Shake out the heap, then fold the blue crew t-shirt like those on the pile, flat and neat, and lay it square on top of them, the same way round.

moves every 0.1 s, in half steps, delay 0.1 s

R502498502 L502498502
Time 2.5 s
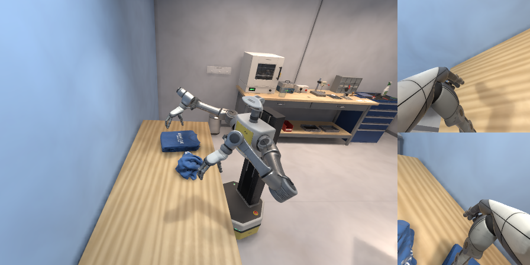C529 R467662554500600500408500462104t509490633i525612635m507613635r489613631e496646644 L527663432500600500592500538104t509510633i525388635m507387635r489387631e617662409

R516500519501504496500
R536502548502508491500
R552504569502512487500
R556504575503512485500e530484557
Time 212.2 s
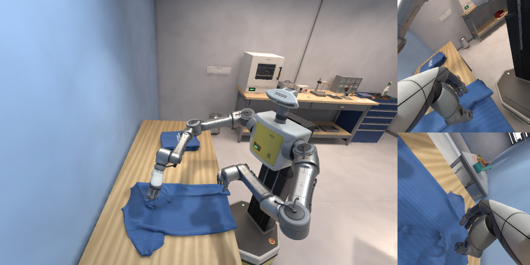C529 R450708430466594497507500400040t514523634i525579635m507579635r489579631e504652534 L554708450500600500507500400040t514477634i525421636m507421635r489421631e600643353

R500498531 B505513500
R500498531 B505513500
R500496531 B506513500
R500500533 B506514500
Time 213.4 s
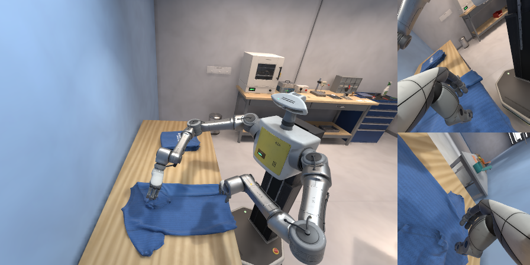C529 R450708431466594497507500400040t514523634i525579635m507579635r489579631e505651533 L555708430500600500507500400040t514477634i525421636m507421635r489421631e601643333

R499498537 B507517500
R501496536 B507517500
R499498537 B507517500
R500498539 B507517500
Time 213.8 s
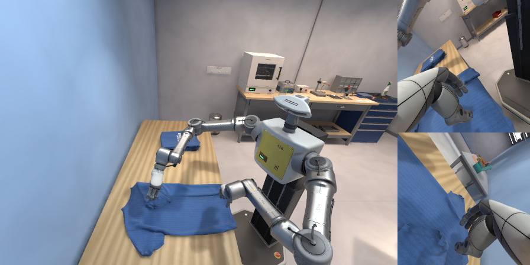C529 R449708431466594497507500400040t514523634i525579635m507579635r489579631e506650533 L555708424500600500507500400040t514477634i525421636m507421635r489421631e601643327

R501498536 B507516500
R499498537 B507516500
R499498535 B507516500
R501498535 B507516500
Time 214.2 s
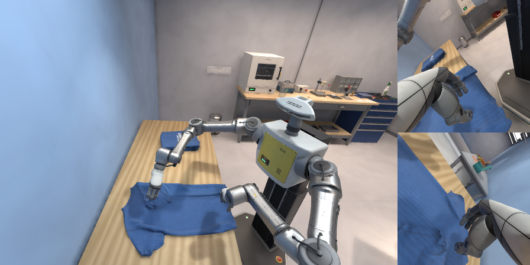C529 R449708431466594497507500400040t514523634i525579635m507579635r489579631e508649532 L556708416500600500507500400040t514477634i525421636m507421635r489421631e602643320

R500498533 B506515500
R500498533 B506515500
R500498533 B506514500
R500498531 B506514500
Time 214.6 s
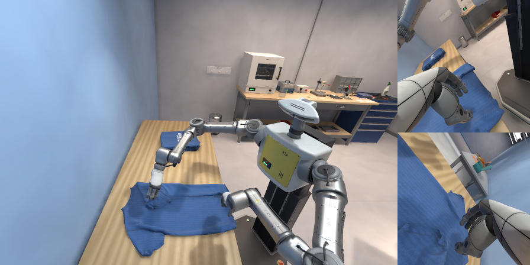C529 R449708431466594497507500400040t514523634i525579635m507579635r489579631e510647530 L556708409500600500507500400040t514477634i525421636m507421635r489421631e602643311

R500498531 B506513501
R501498528 B506513501
R501498526 B505512500
R501498524 B505512500
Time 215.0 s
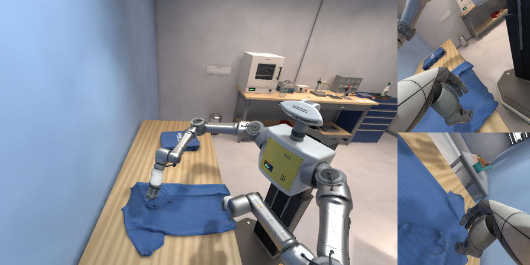C529 R449708431466594497507500400040t514523634i525579635m507579635r489579631e512646528 L556708403500600500507500400040t514477634i525421636m507421635r489421631e603643305

R501496524 B504511500
R500496522 B504510500
R502498520 B504509500
R502498520 B504508500
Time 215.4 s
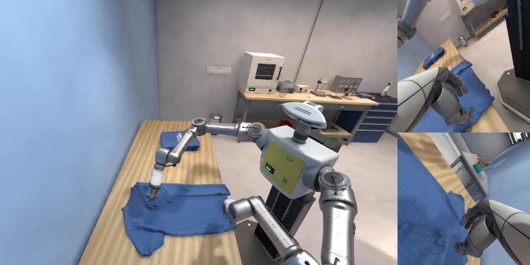C529 R449708431466594497507500400040t514523634i525579635m507579635r489579631e513645527 L557708398500600500507500400040t514477634i525421636m507421635r489421631e603643301

R502500518 B503508500
R501498516 B503507500
R502498512 B503506500
R502498510 B502505500
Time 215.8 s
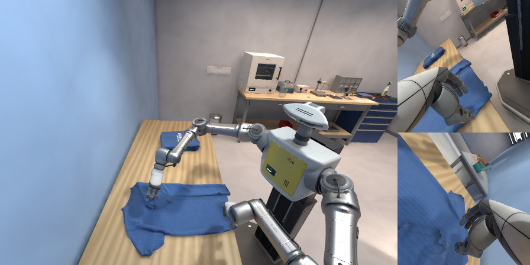C529 R449708431466594497507500400040t514523634i525579635m507579635r489579631e514645526 L557708395500600500507500400040t514477634i525421636m507421635r489421631e603643297

R502498508 B501504500
R502496508 B501503500
B501503500
R503498504
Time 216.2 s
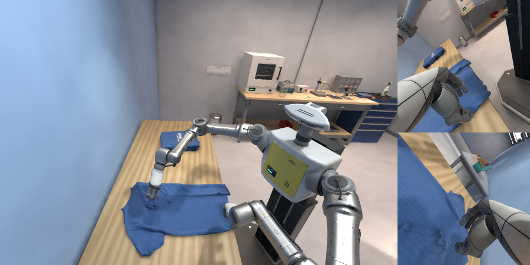C529 R449708431466594497507500400040t514523634i525579635m507579635r489579631e515645525 L557708393500600499507499400040t514477634i525421636m507421635r489421631e603643296

hold
hold
R502498502
hold
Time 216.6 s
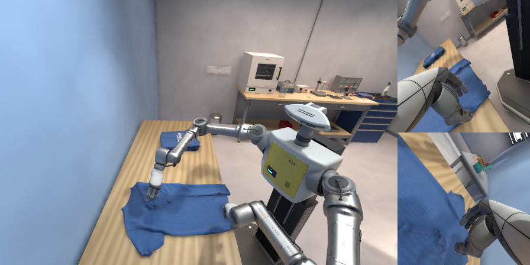C529 R449708431466594497507500400040t514523634i525579635m507579635r489579631e515645526 L557708393500600500507499400040t514477634i525421636m507421635r489421631e603643296

hold
R502500502502500498500
R496512513504500491500
R491526524509502482500
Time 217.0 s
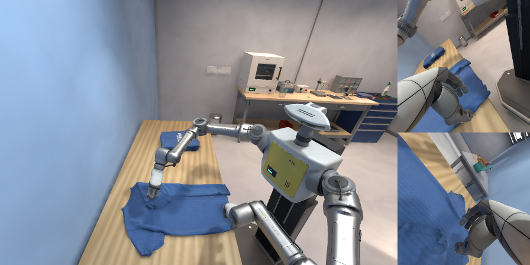C529 R449710432469595499507501400040t514523634i525579635m507579635r489579631e515645525 L557708393500600500507500400040t514477634i525421636m507421635r489421631e603643296

R487534529511502475500
R488536531513502473500
R488536531511502475500
R488534531511502475500
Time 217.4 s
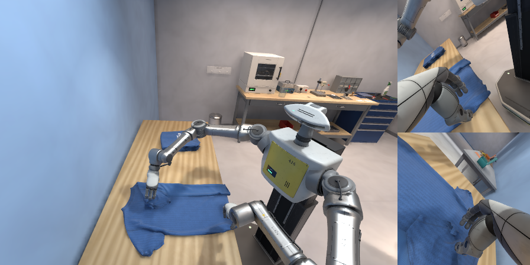C529 R446718439487599507507507401040t514523634i525579635m507579635r489579631e512647518 L557708393500600499507499400040t514477634i525421636m507421635r489421631e603643296

R486534531513502475500
R488534531512502477500
R494534520507502486500
R498530509
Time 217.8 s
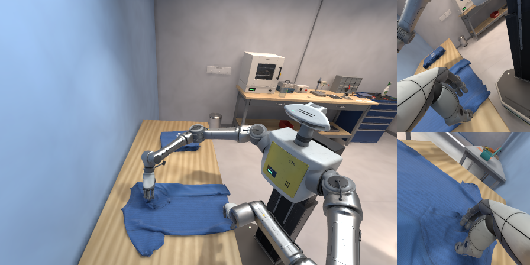C529 R444726445502599513507513401040t514523634i525579635m507579635r489579631e510650509 L557708393500600499507499400040t514477634i525421636m507421635r489421631e603643296

R501528504502500500500
R502526502
R502518489
R502506479
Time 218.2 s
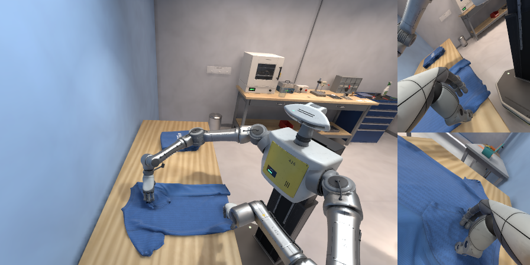C529 R444731445503599514507514401040t514523634i525579635m507579635r489579631e510654505 L557708393500600499507499400040t514477634i525421636m507421635r489421631e603643296

R504498471
R506496470
R504496471e494498471
R504496471
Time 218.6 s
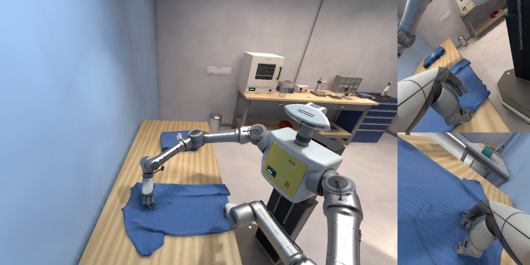C529 R444732440503599514507514401040t514523634i525579635m507579635r489579631e509654502 L557708393500600499507499400040t514477634i525421636m507421635r489421631e603643296

R504496471
R505498473
R503498473
R504498471
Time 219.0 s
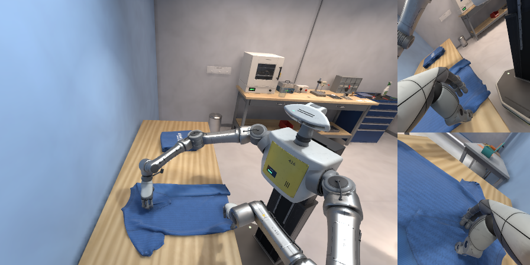C529 R444732434503599514507514401040t514523634i525579635m507579635r489579631e508654497 L557708393500600500507499400040t514477634i525421636m507421635r489421631e603643296

R504496471
R505496473
R505498473
R504496471
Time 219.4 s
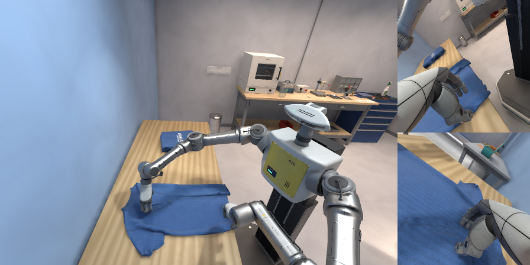C529 R444732428502599514507514401040t514523634i525579635m507579635r489579631e508655493 L557708393500600500507499400040t514477634i525421636m507421635r489421631e603643296

R508486466499500504500
R511476461496500509500
R511470461494500509500
R511466461494500509500e495486497
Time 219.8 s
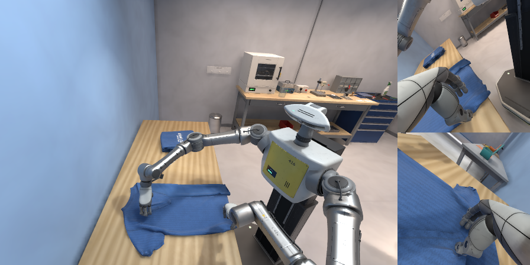C529 R445728420498599512507512401040t514523634i525579635m507579635r489579631e507654492 L557708393500600500507500400040t514477634i525421636m507421635r489421631e603643296

R510452457496500511500e493474495
R511436455498500511500
R515426452498500509500
R515430454498500509500
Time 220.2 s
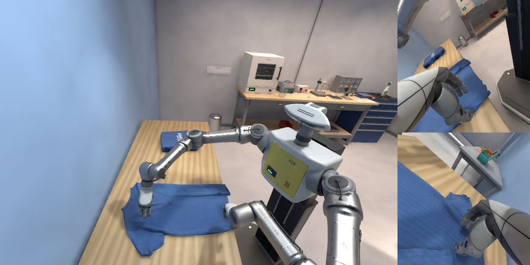C529 R447716410491599510506510401040t514523634i525579635m507579635r489579631e506647493 L557708393500600500507500400040t514477634i525421636m507421635r489421631e603643296

R509454472499500506500
R504482491
hold
hold
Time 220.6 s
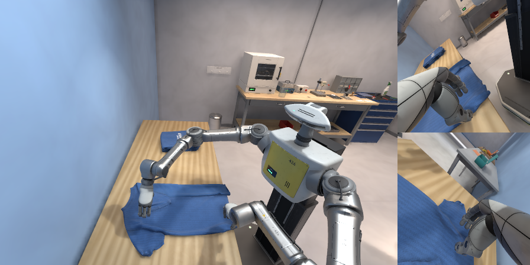C529 R448711407489599510506511401040t514523634i525579635m507579635r489579631e506645492 L557708393500600500507500400040t514477634i525421636m507421635r489421631e603643296

hold
R507500474497500505500t500502500i500498500m500499500r500498500 L505506503t500498500i500502500m500501501r500502500
R512502449494498509500t500504499m499500500 L505512503i500503499m499500500
R515504434492498510500t501509499i499496500m500498500 L507518503t501492499i499506499m500502500
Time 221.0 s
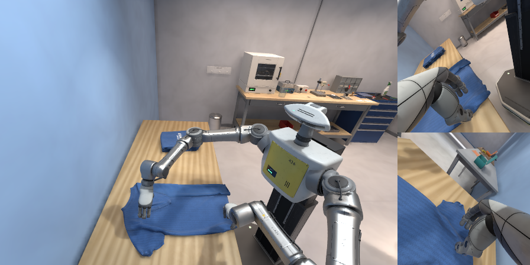C529 R448711402486599508506508401037t514525634i525577635m507578635r489578631e506646490 L557710393500600499507499400037t514476634i525423636m507421635r489422631e603645296

R514504436492498510500t500500499i500499500 L507516503t500499500i500501500m500501500
R514504436492500512500t500497500e500510461 L505516505t500501500i500498500m500502500
R514504438492500512500 L505516505m500501500
R514504436492498512500i500501500 L507518507i500499500
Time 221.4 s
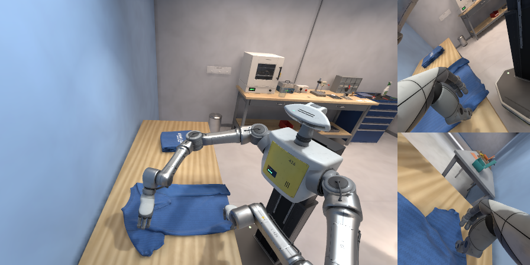C529 R450712390480598503506504400035t514525634i525576635m507577635r489577631e506648485 L558713394500600500507500400035t515474634i525424635m506423635r489423631e603647296

R514508438492498510500 L507518505t500501500
R513516442493498507500 L505518507
R513524451 L505520507
R509528453 L505522507
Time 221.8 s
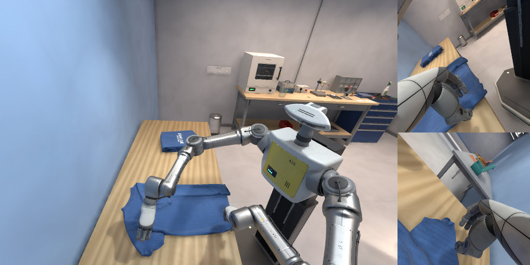C529 R452715377475597498507500400036t514525634i525577635m507577635r489577631e507651477 L559717395500600500507500400036t514475634i525423635m507423635r489423631e604650297

R509528453 L505522507
R511530453 L505522507
R510528457 L505522507
R507516474 L503514505
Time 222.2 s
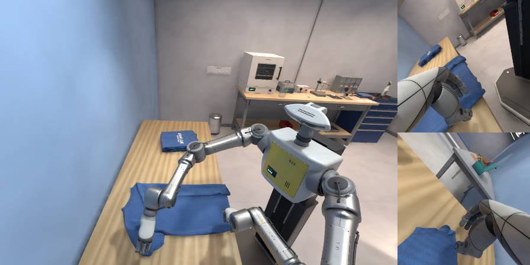C529 R454723366474597498507500400036t514525634i525577635m507577635r489577631e510656464 L560723396500600500507500400036t514475634i525423635m507423635r489423631e604655299

L503504504
hold
hold
R504508501t500498500i500502500m500502500r500502500 L499508506t500502500i500498500m500498500r500498500
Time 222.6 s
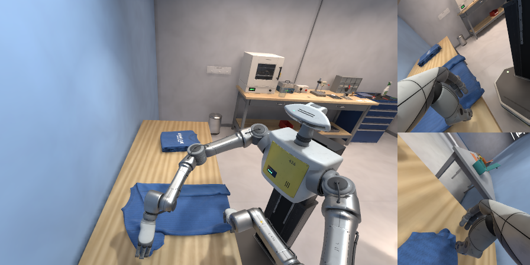C529 R454723365474597498507500400036t514525634i525577635m507577635r489577631e510656462 L560723397500600500507500400036t514475634i525423635m507423635r489423631e604656299

R508518498t499496500i500504500m500504500r500504500 L498518509t500503500i500497500m500497500r500497500
R508522498 L496522511
R508520498 L496522511
R508520498 L496522511
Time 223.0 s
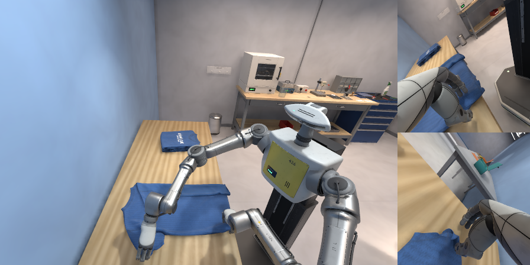C529 R455728364474597498507500400043t514521634i525581636m507581635r489581631e511659461 L559728399500600500507500400041t514478634i525421635m507420635r489420631e603659301

R508520500 L498522509
R506518501e505506485 L499518506
R505514503 L501516506
R503510504 L501514504
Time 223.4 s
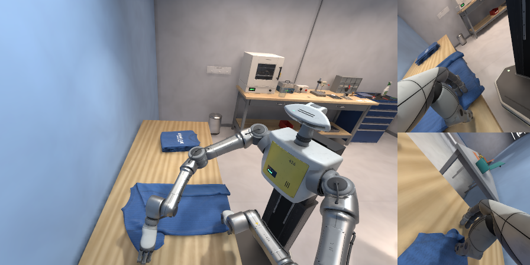C529 R455732364474597498507500400044t514521634i525581636m507581635r489581631e512660460 L558732400500600500507500400041t514478634i525421635m507420635r489420631e602662302

R505510503 L501512504
R505510503 L502512502
R503510504 L502512502
R502506502 L502508502
